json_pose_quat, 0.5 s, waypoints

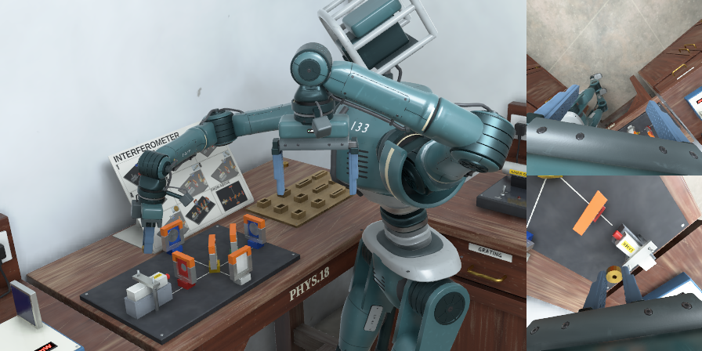R 580 -177 1004, 20 -3 -98, 12 99 0, 24. L 360 378 1329, 0 1 -100, 89 -46 0, 110. Base. Camera 794 1427 1824, -29 -88 -38, -94 33 -7
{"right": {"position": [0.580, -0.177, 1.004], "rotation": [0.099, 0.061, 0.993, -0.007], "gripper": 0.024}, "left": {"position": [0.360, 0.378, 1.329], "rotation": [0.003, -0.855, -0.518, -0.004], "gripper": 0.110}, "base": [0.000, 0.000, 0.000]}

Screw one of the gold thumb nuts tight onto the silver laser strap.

{"right": {"position": [0.610, -0.150, 0.984], "rotation": [0.101, -0.128, 0.987, 0.011], "gripper": 0.000}}
